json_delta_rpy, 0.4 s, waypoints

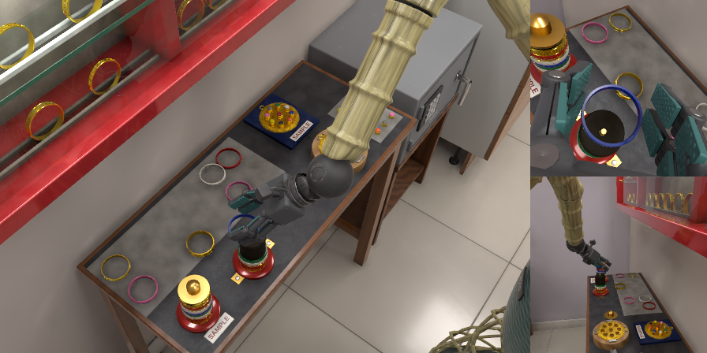R 742 13 165, 69 25 -68, 36 -93 1, 65. Base. Camera 480 608 1193, 20 -56 -80, -94 -34 0

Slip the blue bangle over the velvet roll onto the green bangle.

{"arm": {"position": {"x": -16.8, "y": -3.6, "z": -7.9}, "rotation": {"roll": -0.1, "pitch": 0.4, "yaw": 0.2}, "grip": 0.55}, "base": {"forward": 0.1, "left": 0.0, "turn_left": 0.0}}
